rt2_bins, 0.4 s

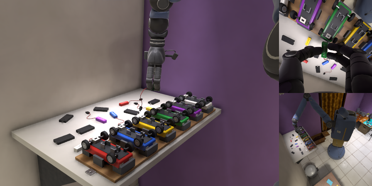R 258 -847 943, 1 -1 -100, 22 98 -1, 11, tips 0 -19 159, 15 14 160, -15 14 160. Base. Camera 356 109 1231, -4 -95 -31, -100 3 3

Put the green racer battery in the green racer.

0 118 143 128 128 129 113 255 128 128 128 128 128 128 128 128 128 128 128 128
